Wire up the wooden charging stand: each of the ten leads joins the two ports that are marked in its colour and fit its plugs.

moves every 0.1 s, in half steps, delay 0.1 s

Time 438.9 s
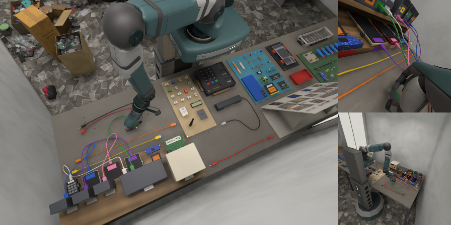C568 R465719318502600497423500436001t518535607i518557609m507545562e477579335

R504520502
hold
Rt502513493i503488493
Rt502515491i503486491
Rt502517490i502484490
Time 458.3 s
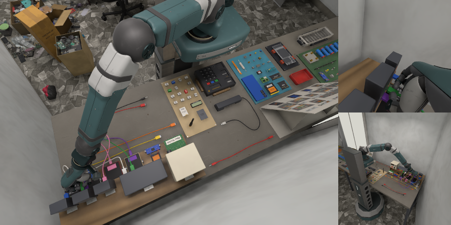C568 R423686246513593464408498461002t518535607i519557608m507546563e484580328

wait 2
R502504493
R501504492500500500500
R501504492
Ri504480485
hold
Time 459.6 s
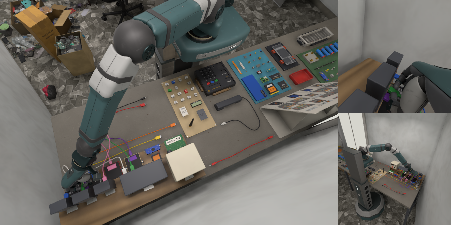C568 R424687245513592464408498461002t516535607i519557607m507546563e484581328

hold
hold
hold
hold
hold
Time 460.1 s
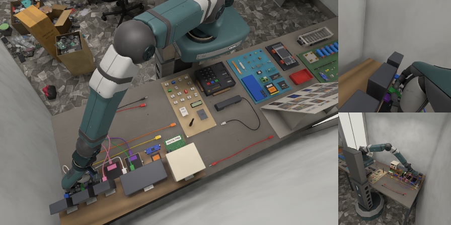C568 R424687245513592464408498460002t516535607i519557608m507546563e484581327

Rt507523485
hold
hold
hold
hold
hold
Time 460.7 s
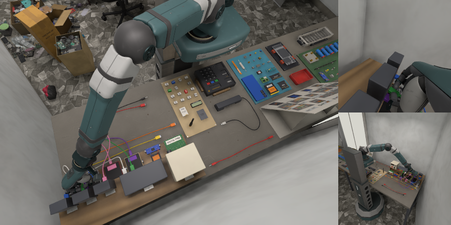C568 R424687245513592464408497460002t516535607i519556607m507546563e484581327

hold
R501500492
R500500490500500500500
R502500489
R500500487i504481486
R500500487
Rt504523485i504480486
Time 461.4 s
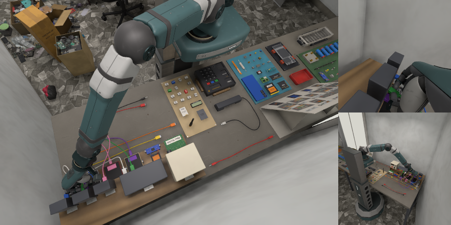C568 R424687245513592464408497460002t516534607i519556607m507546563e484581327

hold
hold
R501498492
R501498494
hold
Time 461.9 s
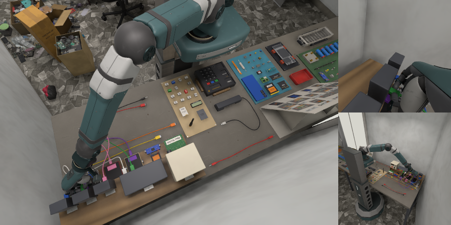C568 R424687244513592464408498460001t514535607i519557608m507546563e485581327

R500496493
hold
hold
R501496492500500500500
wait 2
R502500499t503512493i502488493
R502502503t500500499i500499500
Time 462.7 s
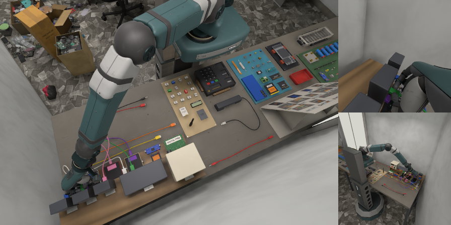C568 R424687244513592464408498460001t514535607i519557608m507546563e485581327

Rt500498500i500502500
R502498503t499495501i499504500
R499478518503500500500t501494500i499507499m500499503
R496456538502500503500t502495500m500498507
R502454563506494508500t503499500m500498507
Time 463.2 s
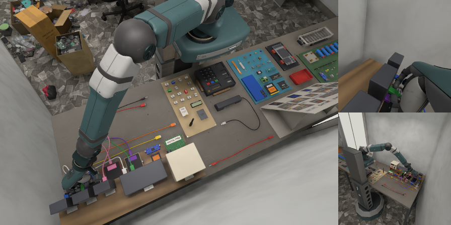C568 R424684247513593465408497460009t515530607i519562608m507545564e485575329

R514468585512488513500t502501500i499500500m499499507
R527484592515484516500m499500505
R540496593516480518500
R557510580517476520500m500500502
R572520566517472520500
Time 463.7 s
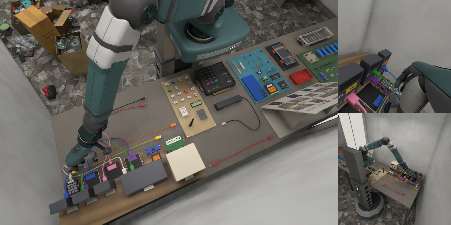C568 R430678270503597476415489448009t517530607i518564608m506543573e487558338

R581526552516470518500m500500501
R585528544515470516500
R586528541515470516500
R584528539515470516500
R583528538514470515500
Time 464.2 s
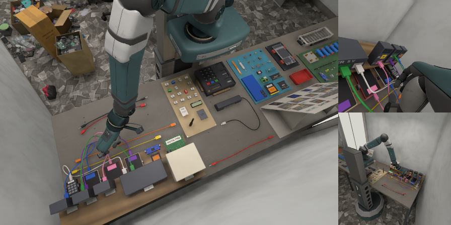C568 R452685284490599489436485425008t517530607i518564608m506543574e492554336

R580528537512470516500
R580528537512470516500
R579526536512468516500
R579526536512468516500
R578526534510468517500
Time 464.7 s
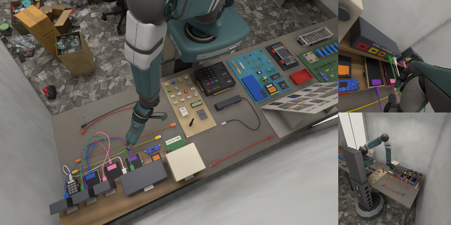C568 R473692295476597496463487408008t517530607i518564608m506543574e497557330

R575526534509468516500
R574526535509470516500
R572524533508468517500
R572524533508468517500
R570524533506468515500
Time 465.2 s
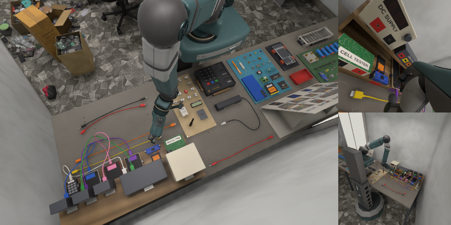C568 R492699305462592494494491401008t517530607i518564608m506543574e503565321

R567522530506468515500
R562522529506468515500
R558520527505470514500
R554518525504472512500
R548516524503474510500
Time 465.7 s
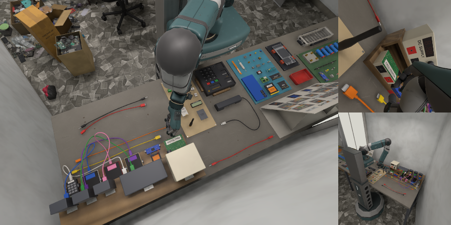C568 R508704312452587486524498403008t517530607i518564608m506543574e513577313

R531510514502484506500
hold
hold
R500500500500500500500
R500504503t500497500i500503500
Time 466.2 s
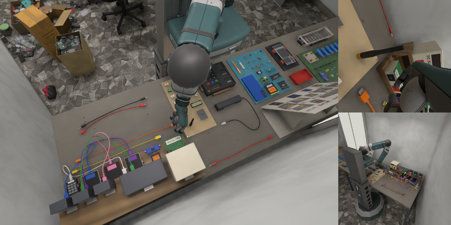C568 R513706315450585483533500406008t517530607i518564608m506543574e516581311

R495524514498500504500
R491546524496498508500t500497500
R492558529497498510500
R494556522498498507500
R497546512498500504500
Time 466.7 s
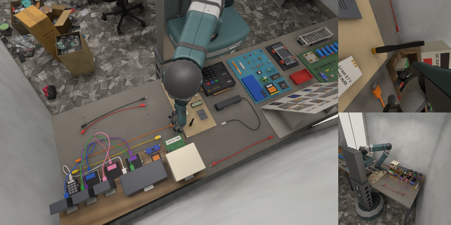C568 R512716320446582480534500406013t517527606i518567608m506543574e512599309

R499534506
R500518503
hold
R500500500
hold
Rt500505500i500495500
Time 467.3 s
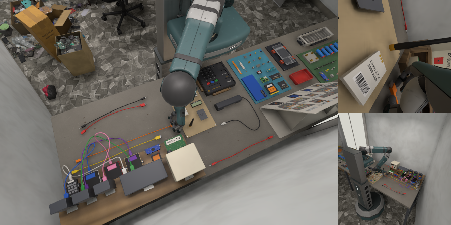C568 R511722321445581480534500406013t517527606i518567608m506543574e512604309

hold
Ri500495500
Ri501495500
Ri501495500
Rt501501500i501495500
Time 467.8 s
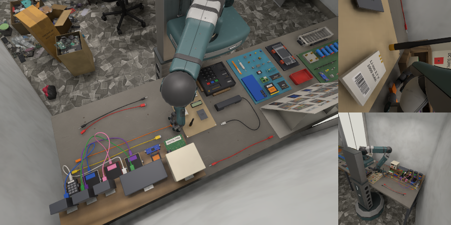C568 R511722321445581480534500406005t517532607i518561608m506543574e512604309

Rt500499499i500499499
Rt500502498i500498498m500500498
Rt500502498m500500497
hold
Rt500501500i500498500m500500497
Rm500500497
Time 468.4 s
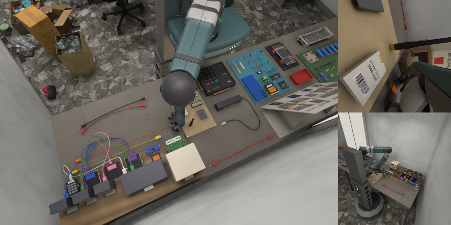C568 R511722321445581480534500406004t518532605i518560607m506543571e512604309

hold
hold
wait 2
R499500498
R491494494500502500500
R481490492500506500500
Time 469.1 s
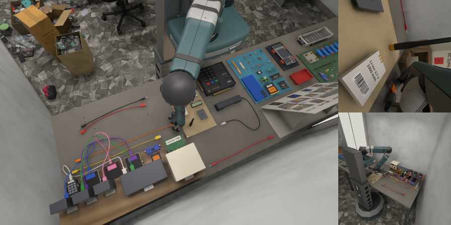C568 R511721320444581480534500406004t517532606i518560608m506543568e511603310

R472492489500508500500
R466498485500510500500
R468504487500510500500
R472508489500510497500
R482506493503514490500
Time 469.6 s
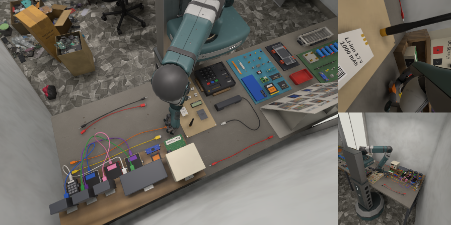C568 R503721317444581485525500403004t517532606i518560608m506543568e505599312

R493504498506518481500
R500502500505522476500
R500500500504524475500
R498500501502526476500
R498500501502526476500
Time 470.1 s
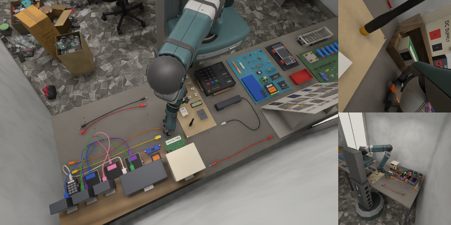C568 R502722317460592498505500400004t517532606i518560608m506543568e503592314

R500500500500528477500
R500500500498528477500
R499500498497528480500
R497500500497528480500
R498500501496530478500
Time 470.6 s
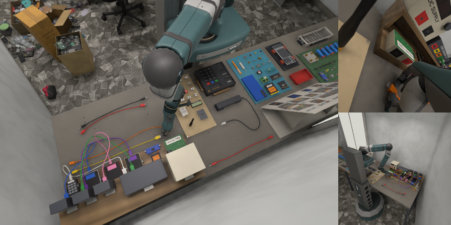C568 R503722318481598504479500402004t517532606i518560608m506543568e501588315

R498500501494530479500
R498500501493528480500
R500500500491528482500
R501502502491530482500
R498502501490530483500i501497498
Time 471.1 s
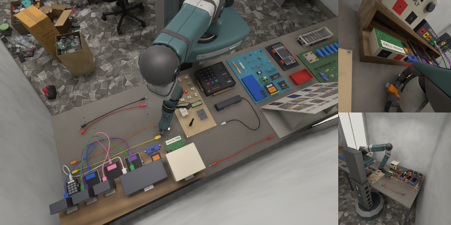C568 R504722318500600500452500412004t517532606i518560608m506543568e499588316

R498500501490528483500
R500500503488528484500
R500502503488528484500
R498502501485528484500
R500500500484528485500
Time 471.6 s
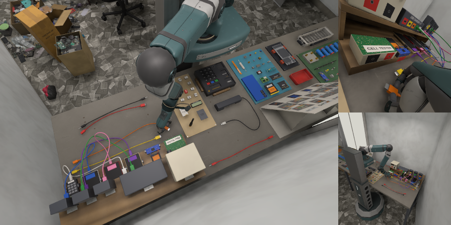C568 R504723318514598486430500428004t517532606i519560608m506543568e497591317

R500500500484528485500
R498502501482528486500
R500502503480526487500
R500502503480526487500
R501502502478526487500
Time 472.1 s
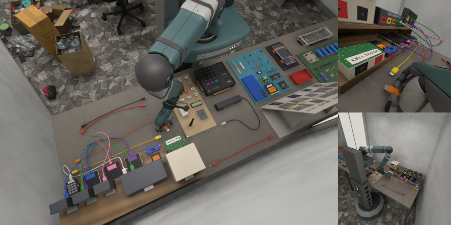C568 R504723317521591465414500448004t517532606i519560608m506543568e495598317

R501500502476524488500
R501502502476522488500
R500502500474520489500
R500502500473520490500
R500502503473518490500
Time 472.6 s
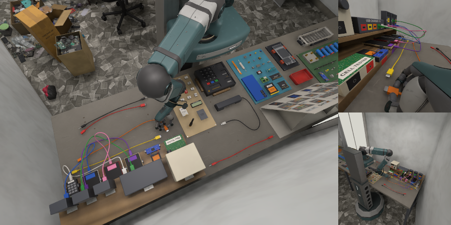C568 R504722316521578440406500467004t517532606i519560608m506543568e495610317

R500502503478514494500
R500500500494502499500
R500500500511494504500
R500500500518490507500
R500498500519488506500
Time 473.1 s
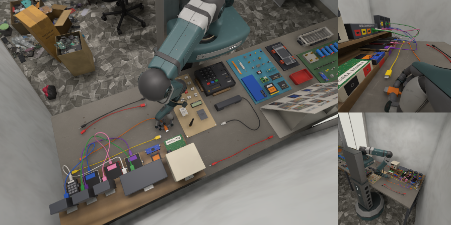C568 R504722316520576439405499468004t517532606i519560608m506543568e495611318

R500498500512492503500
hold
R500500500
hold
R500496500
R497478500t501505498i501494497
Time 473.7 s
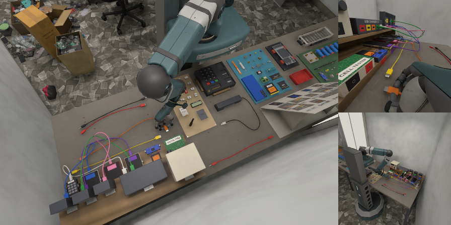C568 R504722316521580444406500465004t517532606i519560608m506543568e495608317

R490458500500502500500t501509496i501490495m500501498
R483448500500506500500m500500497
R474444499500508500500t501510495i502489494
R463442498500510500500m500500497
R454442495500512500500
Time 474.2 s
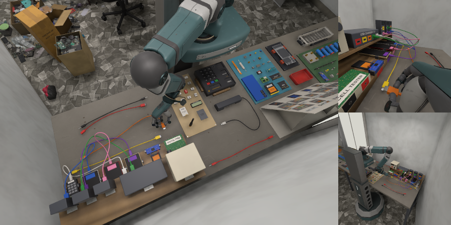C568 R499708316518580443404500470004t518532607i518559608m506544565e491592320

R444444492500514500500
R437444492500516500500i502489495m500501498
R432444499500516500500
R429444506500518500500
R429444516500520500500
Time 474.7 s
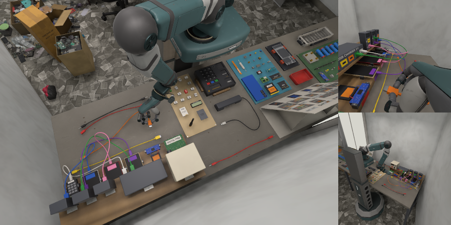C568 R481693315509580441401500485005t518532607i518559608m506545563e485569332

R430444523500520500500
R430446530501520502500
R429450536501520502500
R429452538500522500500
R429452538500520500500
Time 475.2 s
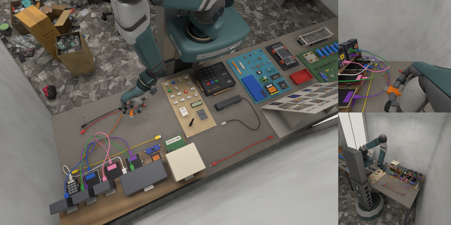C568 R462679323498580440400500504005t518532607i518559608m506545562e483551349

R429452538501520502500
R427454540500520500500
R427454540500518500500
R428452537501516502500
R430448533501516502500
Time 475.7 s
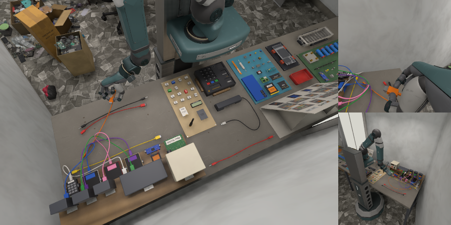C568 R442666333488580441402500521005t518532607i518559608m506545562e487538365

R433444530500514500500
R444434525500510500500
R459422516500506500500
R482414503
R504412492501498502500
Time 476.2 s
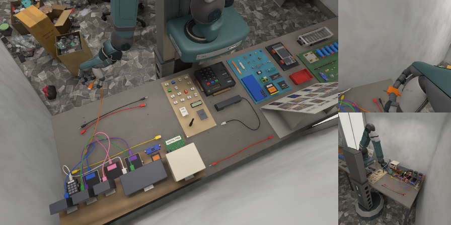C568 R430646337483580442404500529005t518532607i518559608m506545562e501526375

R523416480501494502500
R536422471500490500500
R548428464500488500500
R553432460500486500500t500512494i502488493
R556438458500484500500t501514492i503486491
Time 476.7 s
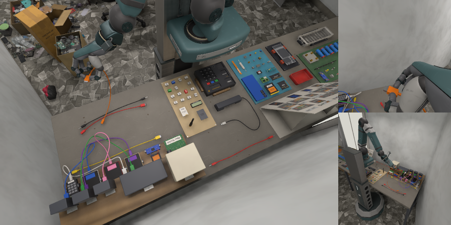C568 R440625330488580441402500520005t518532607i518559608m506545562e524517383

R559444456500482500500t501516491i503484490
R560446450500482500500t502518489i504482488
R560450443499480498500t502520488i504480487
R559456438499480498500t502522486i503479485
R556462435500478500500
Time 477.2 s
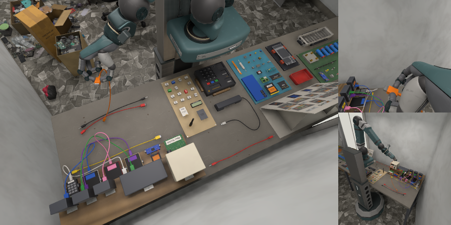C568 R456611317498580440400500503004t518533607i518559608m506545562e540516392

R555468436500478500500
R556474438500480500500
R555480444500480500500
R554486449500482500500
R554492455499484498500
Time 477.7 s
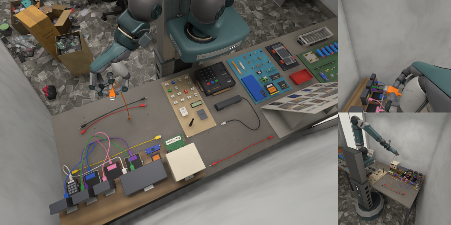C568 R470605302509580441401499484004t518533607i519559608m506545562e543516395

R551496462499484498500
R546500468500486500500
R541506472500488500500t502521487i504480485
R536512478500490500500t502517490i503483489m500501499
R530514483500492500500t501513493i502487492m500501498
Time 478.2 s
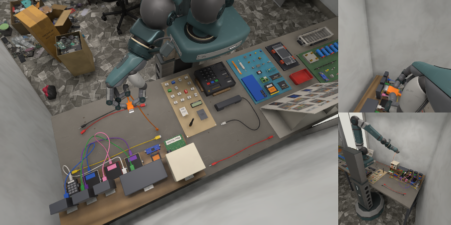C568 R482606295517580442404500472004t518533607i518559608m506545562e542516395

R525514486500494500500t501510494i502489493m500501499
R520514490500494500500
R512510493m500499501
hold
hold
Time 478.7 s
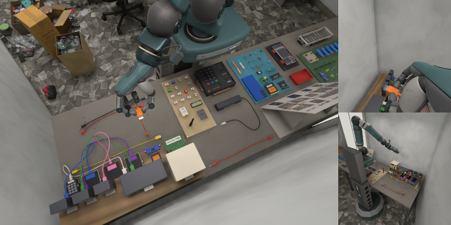C568 R486609292519580443405500468005t518533607i518559608m506545562e540516394

hold
hold
hold
hold
hold
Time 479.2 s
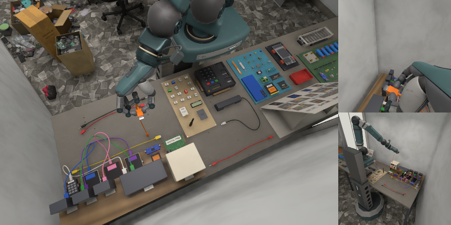C568 R486608292519580443405500468004t518533607i518559608m506545562e540516394

hold
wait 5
R496520498
R490542497
R484558495503500500500
R481568494503500500500
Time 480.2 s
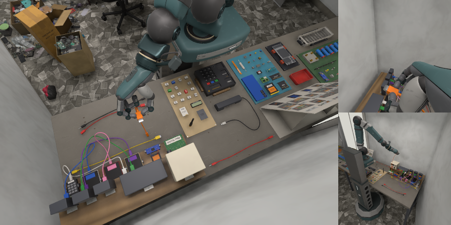C568 R484616292519581444405500468004t518533607i518559608m506545562e536516387

R478580494503502500500
R475588496504502502500
R470594497504502502500
R467598500504504502500
R466598501504504502500t500511494i503488492m500500501
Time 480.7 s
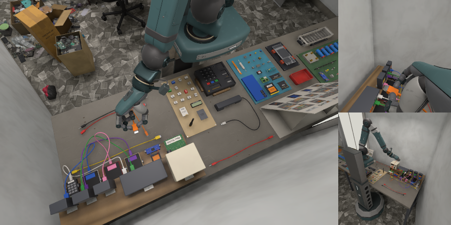C568 R477641291517583446405500470004t518533607i518559608m506545562e520522365

R466596501504504502500t500513493i503486491
R469596496504502502500t501516491i503484489
R476598491505498504500t501518490i501482488
R484598482505494504500t502520488i503480486
R492596476504492505500t502522486i504478484
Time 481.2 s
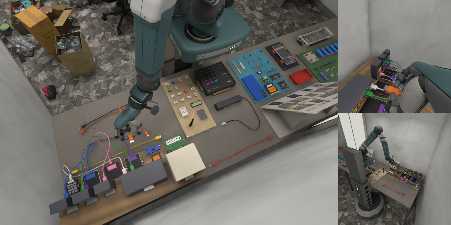C568 R470668288515585450405499469004t517533607i519559608m506545563e502539344

R502594469503488508500t503522486
R508588461503486508500
R512576456502486506500
R515560454501486504500
R515542454501488502500
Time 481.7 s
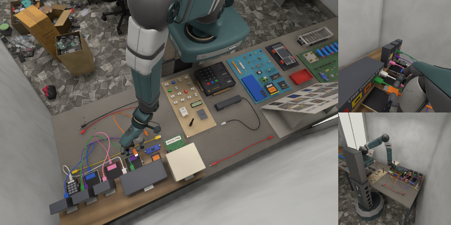C568 R472690277516588455410495458004t517533607i519559608m506545563e497560328

R513526458501492502500
R509512476
R504504492500498500500t503520487i504480485
Rt502517491i503483489m500501499
Rt502512493i502486491m500501498
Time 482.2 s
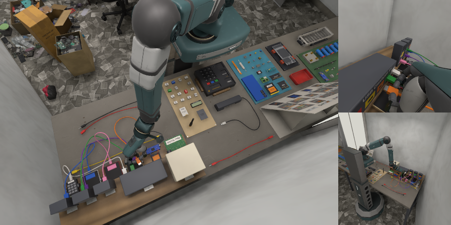C568 R474694272518588456412495454004t517533607i518559608m506545563e498564325

Rt501510495i502489494
Ri501489493m501500500
hold
hold
hold
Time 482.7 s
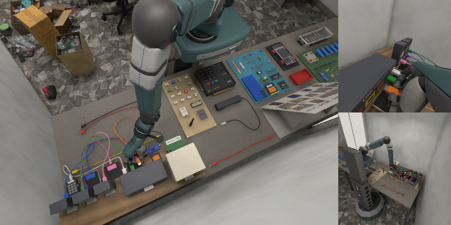C568 R474694272518588456411495454005t517533607i518559608m507546562e498564325

hold
hold
hold
hold
hold
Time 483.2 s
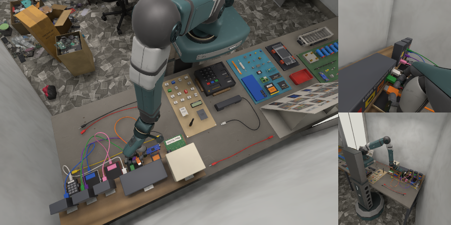C568 R474694272518588456411495454005t517533607i518559608m507546562e498564325

hold
hold
hold
hold
hold
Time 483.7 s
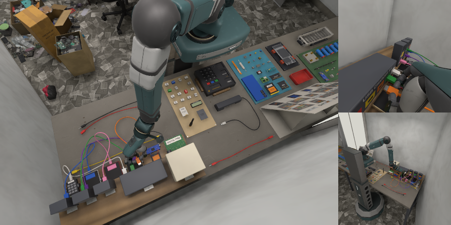C568 R474694272518588456411495454005t517533607i518559608m507546562e498564325

hold
hold
hold
hold
hold
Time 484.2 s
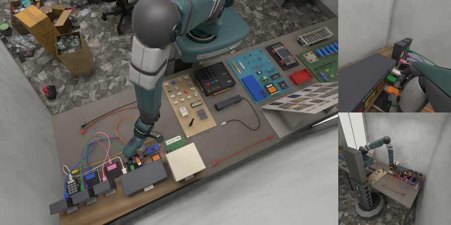C568 R474694272518588456411495454005t517533607i518559608m507546562e498564325

hold
hold
hold
hold
hold
R502500493500498500500
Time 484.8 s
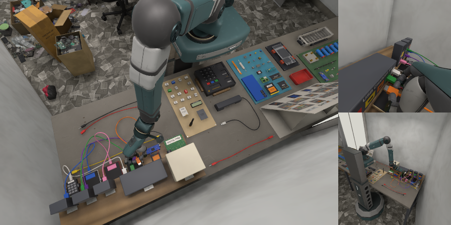C568 R474694272518588456411495454005t517533607i518559608m507546562e498564325

R503502488
R503502490
Rt501512493i502488493
Rt502514492i503486492m499499501
Rt502517490i503485490
